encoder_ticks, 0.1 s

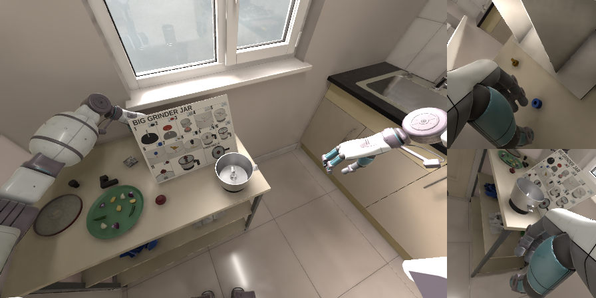R joints 74 94 -82 114 121 -52 -72, 443 -459 979, 1 0 -100, 28 96 0, 33, tips 22 31 153, 34 84 154, 9 85 154. L joints 54 43 -35 74 84 -68 -77, 784 348 887, 26 4 -97, -19 98 -1, 38, tips 22 -28 153, 34 -87 154, 9 -87 154. Torso joints 540. Base. Camera 140 -6 1513, 63 -5 -78, -7 -100 0
2886,3117,1119,3340,3423,1459,1225,33,22,31,153,34,84,154,9,85,154,2660,2538,1649,2888,3006,1278,1176,38,22,-28,153,34,-87,154,9,-87,154,540,0,0,2048

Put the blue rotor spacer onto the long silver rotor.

2886,3117,1119,3340,3423,1459,1225,33,22,31,153,34,84,154,9,85,154,2659,2532,1648,2886,2999,1283,1213,38,22,-29,153,34,-87,154,9,-87,154,540,0,0,2048
